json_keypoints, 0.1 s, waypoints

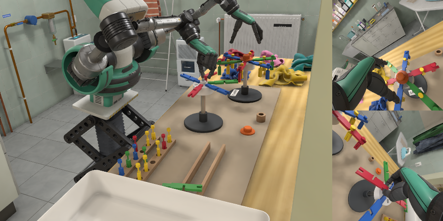R 477 -19 206, 0 -27 -96, 100 -5 1, 0, tips 15 37 124, 16 59 125, 7 45 63, -10 43 56, -22 42 51. L 561 274 267, 0 -1 -100, -98 -18 0, 96, tips 15 12 123, 21 -106 124, 4 -106 125, -13 -107 122, -28 -104 102. Base. Camera 851 -1135 640, -40 80 -44, 91 42 -7
{"right": {"points": [477.2, 13.3, 321.2, 466.9, -18.4, 205.5, 487.3, -19.5, 205.8], "thumb": [15.5, 36.6, 124.2], "index": [16.2, 59.4, 125.4], "middle": [6.7, 44.7, 63.0], "ring": [-10.5, 43.0, 56.2], "little": [-21.9, 41.6, 51.0]}, "left": {"points": [561.1, 275.1, 386.6, 504.4, 264.0, 266.5, 618.5, 284.6, 266.7], "thumb": [15.1, 12.0, 123.1], "index": [21.1, -105.7, 124.2], "middle": [4.0, -106.2, 125.3], "ring": [-12.5, -106.9, 121.5], "little": [-28.1, -104.4, 102.2]}, "base": [0.0, 0.0, 0.000]}

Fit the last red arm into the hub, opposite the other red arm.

{"right": {"points": [477.5, 12.1, 312.8, 467.2, -19.7, 197.1, 487.1, -20.8, 197.3], "thumb": [17.8, 52.3, 119.0], "index": [18.6, 42.8, 119.2], "middle": [6.7, 44.7, 62.9], "ring": [-10.7, 43.3, 56.0], "little": [-21.2, 40.8, 51.7]}, "left": {"points": [562.1, 275.3, 386.6, 505.2, 264.8, 266.5, 619.6, 284.4, 266.7]}, "base": [0.9, -0.8, 0.000]}
